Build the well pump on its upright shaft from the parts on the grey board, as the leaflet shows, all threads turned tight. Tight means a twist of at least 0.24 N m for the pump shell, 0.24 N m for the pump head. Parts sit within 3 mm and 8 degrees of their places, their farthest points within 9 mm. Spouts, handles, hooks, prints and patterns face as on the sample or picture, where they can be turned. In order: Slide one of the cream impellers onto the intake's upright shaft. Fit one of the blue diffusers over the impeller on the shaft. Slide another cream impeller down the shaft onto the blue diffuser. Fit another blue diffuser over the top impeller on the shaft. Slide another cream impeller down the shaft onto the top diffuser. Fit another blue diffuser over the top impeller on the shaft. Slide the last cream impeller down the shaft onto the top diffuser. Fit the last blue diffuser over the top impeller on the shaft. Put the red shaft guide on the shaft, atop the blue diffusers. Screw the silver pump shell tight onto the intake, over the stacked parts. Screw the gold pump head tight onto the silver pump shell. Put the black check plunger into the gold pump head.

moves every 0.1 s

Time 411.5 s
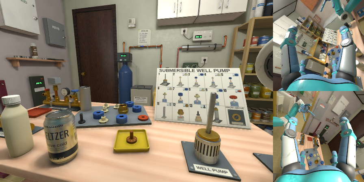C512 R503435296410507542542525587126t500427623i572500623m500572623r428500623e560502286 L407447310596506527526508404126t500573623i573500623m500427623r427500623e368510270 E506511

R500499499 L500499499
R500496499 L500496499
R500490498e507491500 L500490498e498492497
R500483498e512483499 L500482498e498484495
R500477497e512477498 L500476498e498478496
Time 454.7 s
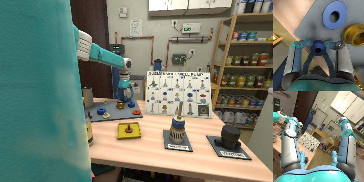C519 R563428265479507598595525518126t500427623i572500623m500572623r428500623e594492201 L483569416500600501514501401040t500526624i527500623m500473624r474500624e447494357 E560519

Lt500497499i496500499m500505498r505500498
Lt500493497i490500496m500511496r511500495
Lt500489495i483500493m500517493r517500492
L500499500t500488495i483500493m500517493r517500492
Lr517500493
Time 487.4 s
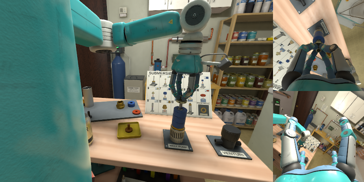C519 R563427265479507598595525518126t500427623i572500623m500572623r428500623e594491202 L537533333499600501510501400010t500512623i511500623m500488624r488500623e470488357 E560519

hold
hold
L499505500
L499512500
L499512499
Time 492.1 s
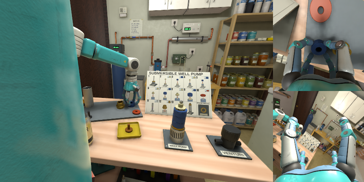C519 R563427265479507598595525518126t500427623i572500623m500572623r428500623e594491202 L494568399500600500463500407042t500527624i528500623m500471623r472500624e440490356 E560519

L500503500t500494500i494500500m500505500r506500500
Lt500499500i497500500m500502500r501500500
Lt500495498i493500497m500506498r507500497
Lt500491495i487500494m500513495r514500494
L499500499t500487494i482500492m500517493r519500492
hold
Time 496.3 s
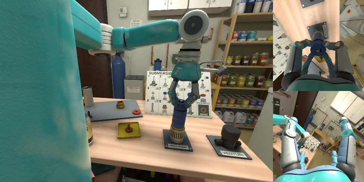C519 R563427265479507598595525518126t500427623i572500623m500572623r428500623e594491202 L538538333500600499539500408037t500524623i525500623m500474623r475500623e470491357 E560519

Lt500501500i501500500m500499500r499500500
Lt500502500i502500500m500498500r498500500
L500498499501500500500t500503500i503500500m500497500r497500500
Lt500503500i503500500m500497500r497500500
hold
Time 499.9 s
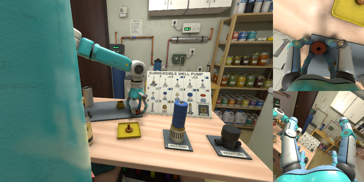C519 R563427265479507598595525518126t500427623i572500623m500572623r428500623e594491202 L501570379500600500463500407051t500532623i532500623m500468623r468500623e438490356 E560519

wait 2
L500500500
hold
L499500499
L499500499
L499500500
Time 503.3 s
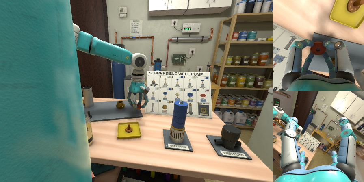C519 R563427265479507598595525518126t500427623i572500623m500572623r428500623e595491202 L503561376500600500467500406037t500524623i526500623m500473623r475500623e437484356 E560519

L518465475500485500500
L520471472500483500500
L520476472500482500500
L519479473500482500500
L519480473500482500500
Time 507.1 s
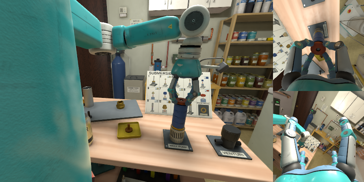C519 R563427265479507598595525518126t500427623i572500623m500572623r428500623e594491202 L537535333500600501539501408038t500524623i526500623m500473623r474500623e470490357 E560519

L499500499t500501500i501500500m500499500r499500500
Lt500502500i502500500m500498500r498500500
Lt500503500i503500500m500497500r497500500
Lt500504500i504500500m500496500r496500500
Lt500504500i503500500m500497500
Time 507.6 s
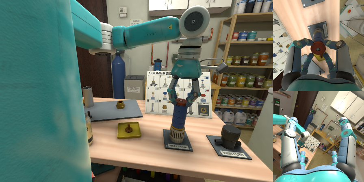C519 R563427265479507598595525518126t500427623i572500623m500572623r428500623e594491202 L537536333500600501539501408044t500528624i529500623m500470624r471500624e470490357 E560519

Li501500500m500499500
L500496500t500505499i504500500m500497499r496500499
L499489500t500508499i508500500m500493499r492500499
L495483502501499500500t500507500m500493500
L486481508501496500500
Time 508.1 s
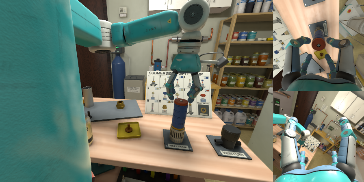C519 R563427265479507598595525518126t500427623i572500623m500572623r428500623e594491202 L536531334499600501541501409060t500537623i537500623m500463623r463500623e469488358 E560519

L476484514500493500500
L465492521500489500500
L458498526500484499500
L455501527500481499500
L455503527500480500500
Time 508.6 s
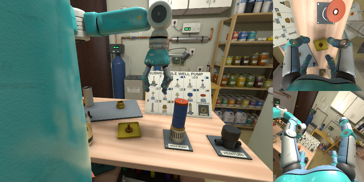C519 R563427265479507598595525518126t500427623i572500623m500572623r428500623e594491202 L518529346500600501561501421062t500538623i538500623m500462623r462500623e447479358 E560519

L456503527500478500500
L456503527500476500500
L455503527500475500500
L455503527500475500500
L455503527500474500500
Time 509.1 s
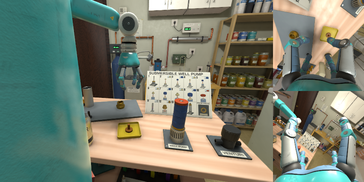C519 R563427265479507598595525518126t500427623i572500623m500572623r428500623e595491202 L491532362500600501592501461062t500538623i538500623m500462623r462500623e425458349 E560519

L455503527500473500500
L456503528500474500500
L456504527500475500500
L455504527501475500500
L455503527501476500500
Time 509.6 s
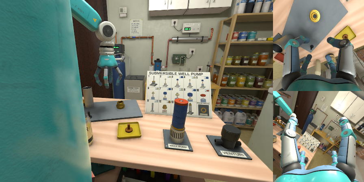C519 R563427265479507598595525518126t500427623i572500623m500572623r428500623e594491202 L467534378500600501599500510062t500538623i538500623m500462623r462500623e421440339 E560519

L456503526500477500500
L455504526500479500500
L455504527500481500500
L457504526500483500500
L460505524500487500500
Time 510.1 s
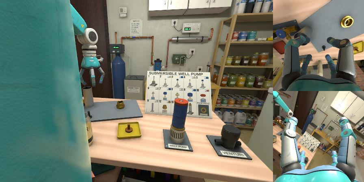C519 R563427265479507598595525518126t500427623i572500623m500572623r428500623e595491202 L443537393500600500589500546062t500538623i538500623m500462623r462500623e420440339 E560519

L466506520500491500500
L476507514
L486507508
L494503503
hold
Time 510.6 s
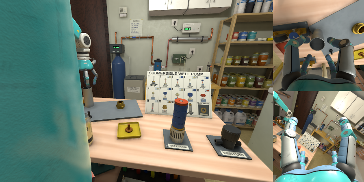C519 R563427265479507598595525518126t500427623i572500623m500572623r428500623e595491202 L434540399500600500586500551062t500538623i538500623m500462623r462500623e420445341 E560519

hold
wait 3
L501499500
hold
hold
L498505501
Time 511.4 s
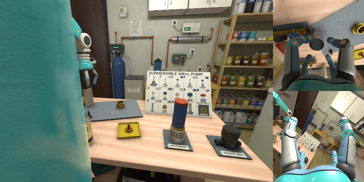C519 R563427265479507598595525518126t500427623i572500623m500572623r428500623e595491202 L434540399500600500586500551062t500538623i538500623m500462623r462500623e420445341 E560519

L497512501t500495500i496500500m500505500r504500500
L497516502500499500500i495500500r505500500
L498515501t500494500i495500500m500505500
L499511500t500494500i495500500m500506500r505500500
L500507500t500494500i495500500m500506500r505500500
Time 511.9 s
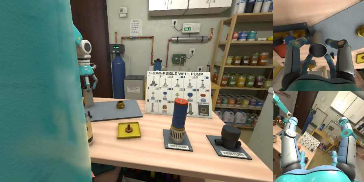C519 R563427265479507598595525518126t500427623i572500623m500572623r428500623e595491202 L433548399500600500586500551051t500532623i533500623m500467623r466500623e420450344 E560519

L500503500t500494500i495500500m500506500r505500500
Lt500494500i495500500m500501500r505500500
Lt500500499i499500500r505500500
L499500499t500500499r505500500
Lt500494498i493500498m500508498r505500499
Lt500485496i482500494m500518494r514500495
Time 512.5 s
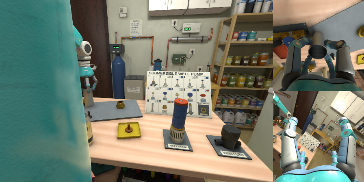C519 R563427265479507598595525518126t500427623i572500623m500572623r428500623e594491202 L433549399500600500586500551044t500528623i530500623m500470623r472500623e420451344 E560519

L499498500t500479492i473500488m500526488r523500489
L499492500t500479491i472500487m500528487r525500488
L501484499
L509475495500498500500
L518470489500494500500
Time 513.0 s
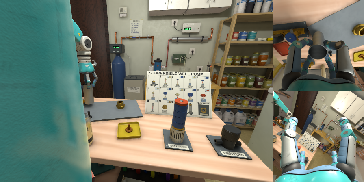C519 R563427265479507598595525518126t500427623i572500623m500572623r428500623e595491202 L436542398500600500584500554042t500526623i528500623m500471623r473500623e420447342 E560519

L529471483501490500500
L538476478501486500500e500483490
L542480475500483500500
L542483475500482500500
L539485476500482500500
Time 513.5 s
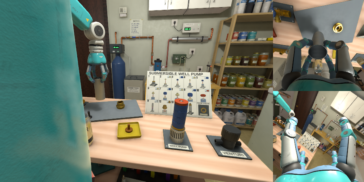C519 R563428265479507598595525518126t500427623i572500623m500572623r428500623e595492202 L457531385499600500566500575042t500526623i528500623m500471623r473500623e421438337 E560519

L537485478500481500500
L536486479500481500500
L534487479500481499500
L533487480500481499500
L533487480501481500500
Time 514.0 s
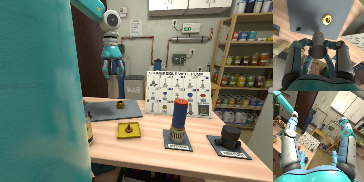C519 R563427265479507598595525518126t500427623i572500623m500572623r428500623e594492202 L476525374499600500536500593042t500526623i528500623m500471623r473500623e423436338 E560519

L532487480500481500500
L532488481500481499500
L530489483500482499500
L527489483500483500500
L527488483500483500500e500567527
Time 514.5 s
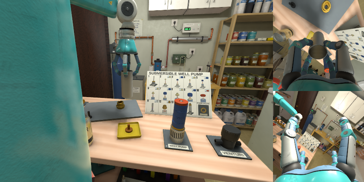C519 R563428265479507598595525518126t500427623i572500623m500572623r428500623e594492202 L493520364499600500503500600042t500526623i528500623m500471623r473500623e424449346 E560519

L530488482500482499500e514570527
L534487481501481499500e529552522
L534486479501481500500
Re500502500 L535486478500481500500e540519513
L535486478500481500500e542504511
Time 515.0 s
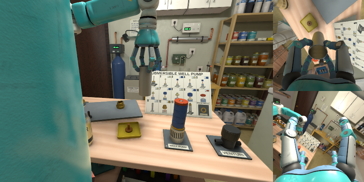C519 R563427265479507598595525518126t500427623i572500623m500572623r428500623e594491202 L511513353499600500468500595042t500526623i528500623m500471623r473500623e439475357 E560519

Re500501499 L537485477500482500500e542495507
Re501501499 L540484475500482499500e544489505
Re501501500 L542483474500482499500e546486502
L543483474501483499500e549483498
L541488475501485499500e544487496
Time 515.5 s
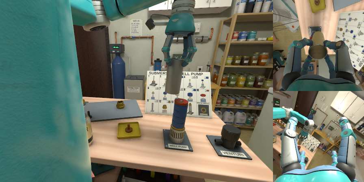C519 R563427265479507598595525518126t500427623i572500623m500572623r428500623e595491201 L534506339499600500438499579042t500526623i528500623m500471623r473500623e464469359 E560519

L536494477500489499500e538489494
L526502484500494499500e526495495
L515509491e515502497
L505509495e506505499
Lm501527488r525500488e501503500
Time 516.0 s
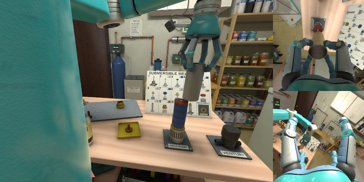C519 R563427265479507598595525518126t500427623i572500623m500572623r428500623e594491201 L544510333499600500432499574042t500526623i528500623m500471623r473500623e477468357 E560519

hold
L499497500500500500500
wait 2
L499497499m501527488
Lm501527488
L498496499m501527488
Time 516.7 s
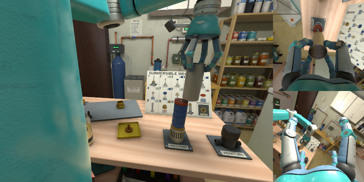C519 R563427265479507598595525518126t500427623i572500623m500572623r428500623e595491201 L544510333499600500432499574042t500526623i528500623m500471623r473500623e477468357 E560519

Lm501527488
L499497499m501527488
Lm501527488
Lm502527488
L498498499500499500500m502527488
L494498499500496500500m502527488
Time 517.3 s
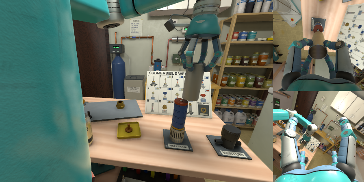C519 R563427265479507598595525518126t500427623i572500623m500572623r428500623e594491201 L544509333499600500432499573042t500526623i528500623m500471623r473500623e477468357 E560519

L490498499500493500500m502527488
L488498500500492500500m502527488
L488498500500491499500m502527488
L489500500500492499500m502527488
L491503499499494500500m502527488
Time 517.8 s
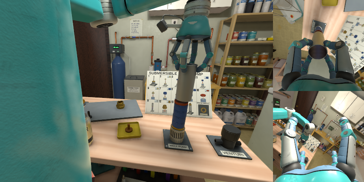C519 R563427265479507598595525518126t500427623i572500623m500572623r428500623e595491201 L538510333500600500421500562042t500526623i528500623m500471623r473500623e471467358 E560519

L495507499m502527488
L498510499m502527488
L499513500m502527488
L499516499m502527488
L499518499m502527488
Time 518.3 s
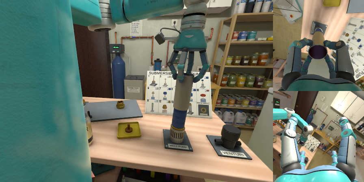C519 R563427265479507598595525518126t500427623i572500623m500572623r428500623e595491201 L537519333499600499420500560042t500526623i528500623m500471623r473500623e470470358 E560519

L499519499m502527488
L500518500m502527488
L499518500m502527488
L499518500m502527488
L499517499m502527488
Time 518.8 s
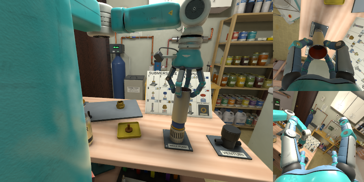C519 R563427265479507598595525518126t500427623i572500623m500572623r428500623e595491201 L537530333499600499420500560042t500526623i528500623m500471623r473500623e469476358 E560519

L500513499m502527488
L499509499m502527488
L499503499m502527488
Lm502527488
Lm502527488
Lm502527488
L499498500m502527488
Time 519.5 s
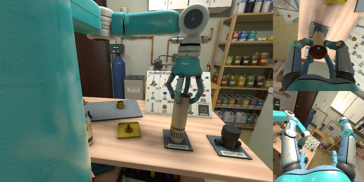C519 R563427265479507598595525518126t500427623i572500623m500572623r428500623e595491201 L537534333499600499420500560042t500526623i528500623m500471623r473500623e470478358 E560519

L499500500m502527488
L499502500m502527488
L500502499m502527488
L500501499m502527488
L499497499m502526489
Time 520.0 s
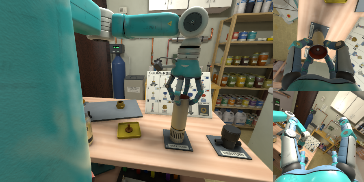C519 R563427265479507598595525518126t500427623i572500623m500572623r428500623e595491201 L537536334500600499420500560042t500526623i528500623m500471623r473500623e470479358 E560519

Lm502526489
L500498499i474500488m503527488
Lm503527488
Lm503526488
Lm503526488
L500498498501501500500m503526488
L500498498501512500500m503526489
L500498498500526500500m503526489
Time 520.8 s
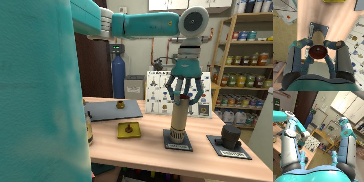C519 R563427265479507598595525518126t500427623i572500623m500572623r428500623e595491201 L537536334499600500425500566042t500527623i528500623m500471623r473500623e470479358 E560519

L500498498499540500500m503526489
L500498498499550500500m503526489
L499498498499554500500m503526489
L499498498500555500500m503526489
L499498498500556500500m503526489
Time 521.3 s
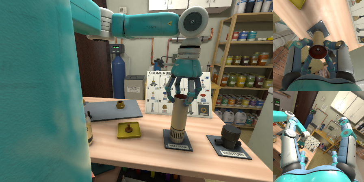C519 R563427265479507598595525518126t500427623i572500623m500572623r428500623e594491201 L538536334500600500505500600042t500527623i528500623m500471623r473500623e470479358 E560519

L499498498500556501500m503526488
L499498499499555501500m503526488
L498498499499555500500m503526488
L498498499499555500500m503526488
L498498499500555500500m503526488
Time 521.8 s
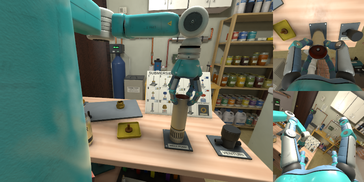C519 R563427265479507598595525518126t500427623i572500623m500572623r428500623e594491201 L538536333500600499589501545042t500526623i528500623m500471623r473500623e470479358 E560519

L498498499500555500500m503526488e500496500
L498498500500555501500m503526488r525501487
L498498500499555501500m503526488
L498498500499555500500m503526488
L499498500500555500500m503526489
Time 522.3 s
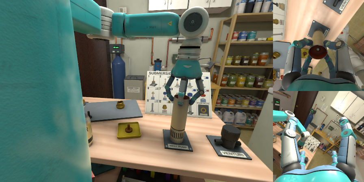C519 R563428265479507598595525518126t500427623i572500623m500572623r428500623e594491201 L537536333500600499584500445042t500526623i528500623m500471623r473500622e470478358 E560519

L499498500500555500500m503526489
L499498501500555501500m503526489
L499498501500555501500m503527488
L500498501499554500500m503526488
L500498501499554500500m503526488
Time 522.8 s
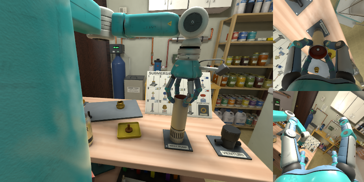C519 R563428265479507598595525518126t500427623i572500623m500572623r428500623e595492202 L537536333500600499495499400042t500526623i528500623m500471623r473500623e470478359 E560519

L500498500500555500500i474501488m503526488r525501487
L500498500500555500500i474501488m503526489e501495500
L500498500500555501500m503526488r525501487
L501498500500555501500i474501488m503526489
L501498500499555500500i474501488m503526489
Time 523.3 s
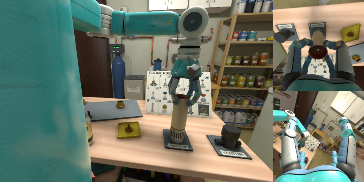C519 R563427265479507598595525518126t500427623i572500623m500572623r428500623e595491202 L537536333499600500416499445042t500526623i528500623m500471623r473500622e470477358 E560519

L500498499499554500500i474501488m503526489
L501498499500546500500i474501488m503526489
L501498499500536500500i474501488m503526489r525501488
L500498499500521500500i474501488m504526489r525501488
Li474501488m504526489r525501488
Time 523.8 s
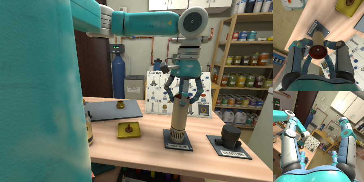C519 R563427265479507598595525518126t500427623i572500623m500572623r428500623e595491201 L537536334500600499404500527042t500526623i528500623m500471623r473500622e470477358 E560519

Li474501488m504526489r525501488
Li474501488m504526489r525501488
Lt500484493i478501491m502521492r521501491
Lt500494498i491500498m501509498r508500498
L500499498500498500500t500501500i501500500m500499500r499500500
L500499499500496500500t500502500i502500500m500498500r498500500
L500499499500493500500t500503500i503500500m500497500r498500500
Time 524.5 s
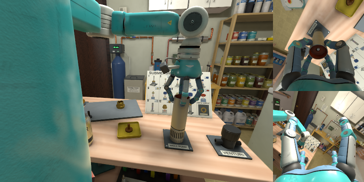C519 R563427265479507598595525518126t500427623i572500623m500572623r428500623e595491201 L537536333500600499403500525046t500529624i530500623m500470623r471500623e470477358 E560519

L500499499500485500500t500503500i504500500m500496500r497500500
L499499499501475500500t500505500i504500500m500496500r495500500
L499499499501462500500t500504499i502500500m500498500
L499499500500451500500t500502499r498500500
L499499500500446500500
